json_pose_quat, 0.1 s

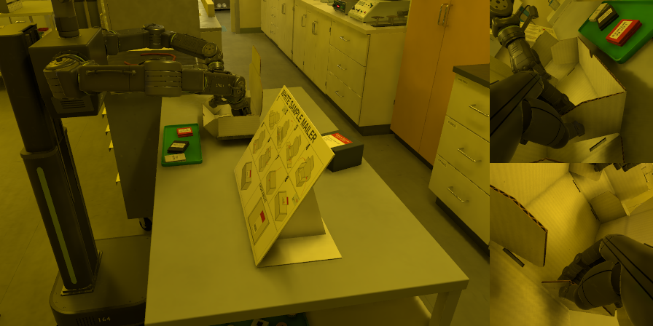R 583 -80 45, 25 -13 -96, 11 99 -10, 0, tips 12 35 104, 20 44 105, 5 44 104, -9 36 47, -18 35 43. L 520 147 65, 8 -18 -98, 0 98 -18, 0, tips 13 -34 104, 20 -42 106, 5 -43 104, -8 -36 47, -18 -35 42. Base. Camera 404 -1365 621, 12 86 -49, 99 -15 -2
{"right": {"position": [0.583, -0.080, 0.045], "rotation": [0.128, 0.049, 0.989, -0.058], "gripper": 0.000, "thumb": [0.012, 0.035, 0.104], "index": [0.020, 0.044, 0.105], "middle": [0.005, 0.044, 0.104], "ring": [-0.009, 0.036, 0.047], "little": [-0.018, 0.035, 0.043]}, "left": {"position": [0.520, 0.147, 0.065], "rotation": [0.039, -0.002, 0.995, -0.089], "gripper": 0.000, "thumb": [0.013, -0.034, 0.104], "index": [0.020, -0.042, 0.106], "middle": [0.005, -0.043, 0.104], "ring": [-0.008, -0.036, 0.047], "little": [-0.018, -0.035, 0.042]}, "base": [0.000, 0.000, 0.000]}

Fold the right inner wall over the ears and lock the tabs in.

{"right": {"position": [0.582, -0.080, 0.042], "rotation": [0.122, 0.051, 0.989, -0.060], "thumb": [0.020, 0.074, 0.076], "index": [0.014, 0.024, 0.093], "middle": [0.003, 0.026, 0.093], "ring": [-0.009, 0.035, 0.047]}, "left": {"position": [0.518, 0.147, 0.058], "rotation": [0.036, -0.001, 0.995, -0.089], "thumb": [0.023, -0.073, 0.076], "index": [0.011, -0.017, 0.091], "middle": [0.003, -0.025, 0.092], "ring": [-0.009, -0.036, 0.046]}}
